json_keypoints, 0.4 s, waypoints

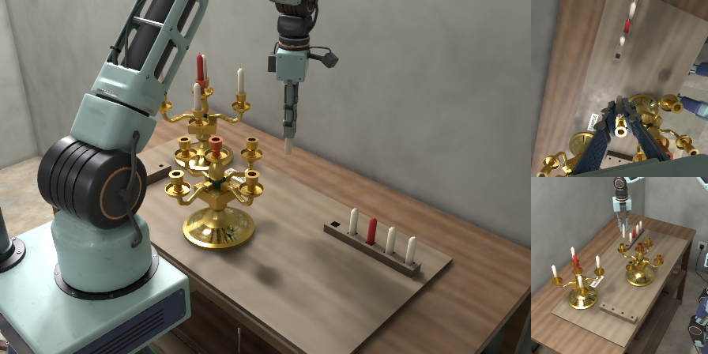R 580 137 1064, -2 0 -100, -82 -58 1, 15. Base. Camera -275 -616 1613, 62 60 -51, 70 -71 1
{"arm": {"points": [581.6, 136.9, 1184.0, 593.8, 146.7, 1063.7, 565.3, 126.6, 1064.2]}, "base": [0.0, 0.0, 0.000]}

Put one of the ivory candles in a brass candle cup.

{"arm": {"points": [555.1, 208.1, 1221.9, 561.6, 217.8, 1101.6, 541.5, 199.0, 1102.2]}, "base": [0.1, 0.1, 0.000]}
